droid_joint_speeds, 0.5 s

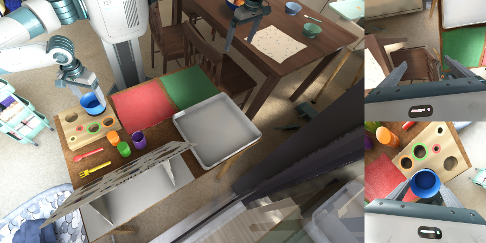R joints 93 63 -86 138 95 -93 120, 413 -289 93, 1 1 -100, -70 -71 -1, 94. L joints 123 66 -107 110 106 -97 43, 511 416 210, 0 0 -100, 0 -100 0, 128. Torso joints 562. Base. Camera 1026 -227 750, -43 30 -85, 51 86 5

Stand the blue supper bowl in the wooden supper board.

[-0.01, 0.00, 0.00, 0.01, -0.01, 0.00, 0.00, 0.33, 0.00, 0.00, 0.00, 0.00, 0.00, 0.00, 0.00, 0.00, 0.000, 0.000, 0.000, 0.000]
